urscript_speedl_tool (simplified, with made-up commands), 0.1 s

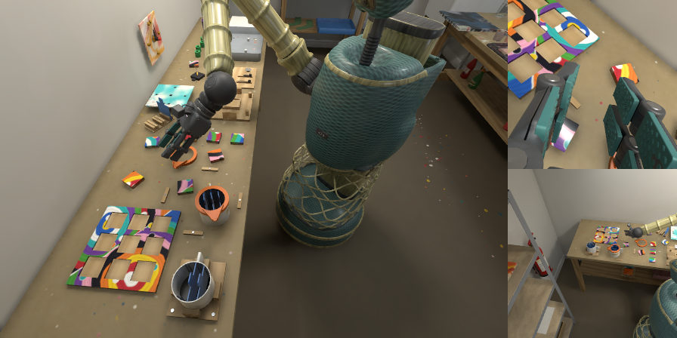R -243 508 508, -68 66 -32, -44 -1 90, 37. Base. Camera 682, 0 76 65, 100 -1 0

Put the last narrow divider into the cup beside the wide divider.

speedl(in_tool([-0.012, 0.221, -0.003, -0.49, -0.01, 0.42]), a=5)
rq_move(166)
set_base([0.000, 0.000, 0.00])
